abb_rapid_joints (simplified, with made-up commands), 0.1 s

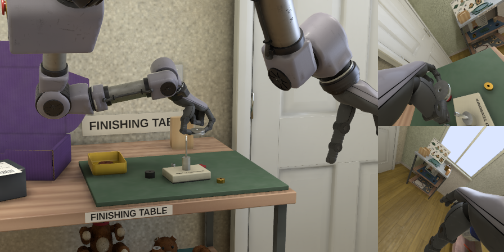R joints -45 118 120 16 -27 103, 487 -386 271, 0 0 -100, 100 0 0, 96, tips 15 -12 123, 26 105 124, 5 106 125, -16 106 122, -40 102 103. L joints -10 27 114 6 -69 36, 436 423 138, 3 1 -100, -92 -39 -3, 24, tips 14 -20 108, 23 -73 109, 5 -43 65, -12 -41 57, -27 -39 53. Torso joints 787. Base. Camera -78 -1260 524, 27 94 -20, 96 -28 0
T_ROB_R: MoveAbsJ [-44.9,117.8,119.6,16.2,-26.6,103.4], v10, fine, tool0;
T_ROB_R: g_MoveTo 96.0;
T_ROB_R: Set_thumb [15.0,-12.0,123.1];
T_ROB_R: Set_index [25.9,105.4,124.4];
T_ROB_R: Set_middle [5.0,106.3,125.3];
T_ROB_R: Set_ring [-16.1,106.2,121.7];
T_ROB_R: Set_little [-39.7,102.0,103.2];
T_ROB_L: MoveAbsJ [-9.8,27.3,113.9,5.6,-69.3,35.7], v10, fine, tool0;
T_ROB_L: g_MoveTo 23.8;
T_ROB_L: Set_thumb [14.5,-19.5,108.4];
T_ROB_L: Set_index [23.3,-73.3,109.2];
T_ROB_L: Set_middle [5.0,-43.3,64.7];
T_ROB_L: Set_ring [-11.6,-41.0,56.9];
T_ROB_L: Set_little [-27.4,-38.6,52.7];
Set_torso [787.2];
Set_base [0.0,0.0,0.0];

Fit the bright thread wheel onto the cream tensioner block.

T_ROB_R: MoveAbsJ [-44.9,117.8,119.6,16.2,-26.7,103.5], v10, fine, tool0;
T_ROB_L: MoveAbsJ [-15.8,29.9,121.1,8.5,-69.3,34.4], v300, fine, tool0;
T_ROB_L: g_MoveTo 9.2;
T_ROB_L: Set_thumb [16.2,-29.3,105.9];
T_ROB_L: Set_index [22.4,-62.6,106.3];
T_ROB_L: Set_middle [5.0,-44.4,63.0];
T_ROB_L: Set_ring [-11.4,-41.0,56.8];
T_ROB_L: Set_little [-27.4,-39.5,50.9];
Set_base [0.0,0.1,0.0];
